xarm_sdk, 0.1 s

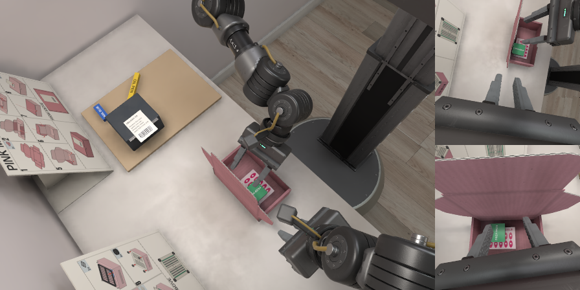R 480 -67 116, 62 1 -79, 15 -98 10, 59. L 525 102 227, -1 -42 -91, -100 2 0, 23. Base. Camera 658 107 864, -22 -34 -91, -74 67 -7
right.set_servo_cartesian([479.9, -66.8, 116.0, 172.6, -37.5, 13.0])
right.set_gripper_position(455)
left.set_servo_cartesian([524.8, 101.8, 227.3, 179.8, -24.9, -90.8])
left.set_gripper_position(177)
base.move(0.0, 0.0, 0.0)

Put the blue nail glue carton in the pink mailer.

right.set_servo_cartesian([487.5, -111.6, 151.6, 162.2, -38.3, 31.5])
right.set_gripper_position(467)
left.set_servo_cartesian([525.1, 101.2, 227.2, 179.8, -24.9, -90.8])
base.move(-0.2, 0.0, 0.0)
